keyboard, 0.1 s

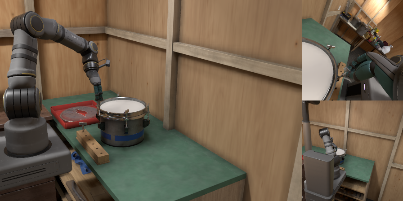R -209 401 1207, 8 100 -2, 24 -4 -97, 2, tips 13 32 104, 20 47 105, 6 46 105. Base. Camera 618, 1 32 95, 100 -2 0

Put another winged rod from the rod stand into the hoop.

> f8 x2
